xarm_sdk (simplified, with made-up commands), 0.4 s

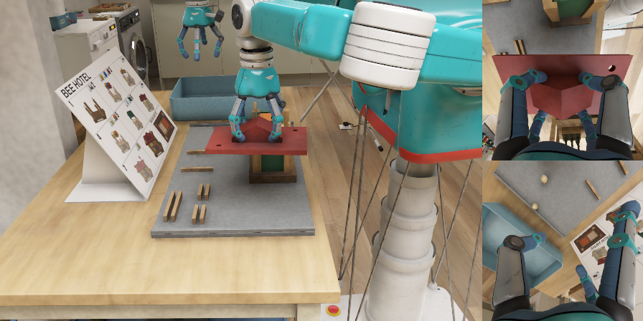R 531 -248 245, 1 0 -100, 99 -12 1, 68, tips 0 -41 123, 94 0 111, 0 41 123, -96 0 108. L 428 191 189, 1 0 -100, -84 -54 -1, 67, tips 0 40 122, 39 0 122, 0 -41 123, -40 0 123. Base. Camera 514 966 515, -6 -89 -45, -100 9 -4
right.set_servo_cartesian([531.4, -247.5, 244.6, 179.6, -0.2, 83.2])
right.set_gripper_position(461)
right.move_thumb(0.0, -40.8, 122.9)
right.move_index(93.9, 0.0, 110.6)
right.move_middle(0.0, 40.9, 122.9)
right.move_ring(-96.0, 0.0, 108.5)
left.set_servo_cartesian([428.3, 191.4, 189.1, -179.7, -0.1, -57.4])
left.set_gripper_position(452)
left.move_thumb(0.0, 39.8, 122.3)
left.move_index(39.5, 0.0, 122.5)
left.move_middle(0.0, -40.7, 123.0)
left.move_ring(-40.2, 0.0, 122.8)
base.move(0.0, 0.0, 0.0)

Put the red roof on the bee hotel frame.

right.set_servo_cartesian([531.5, -247.5, 244.7, 179.6, -0.2, 83.2])
right.set_gripper_position(464)
right.move_thumb(0.0, -41.0, 122.9)
right.move_index(96.9, 0.0, 107.6)
right.move_middle(0.0, 40.8, 122.9)
right.move_ring(-95.3, 0.0, 109.0)
left.set_servo_cartesian([407.6, 115.9, 199.6, -179.5, 0.0, -91.2])
left.set_gripper_position(353)
left.move_thumb(0.0, 12.8, 112.9)
left.move_index(0.0, 0.0, 105.6)
left.move_middle(0.0, -0.3, 105.7)
left.move_ring(0.3, 0.0, 105.1)
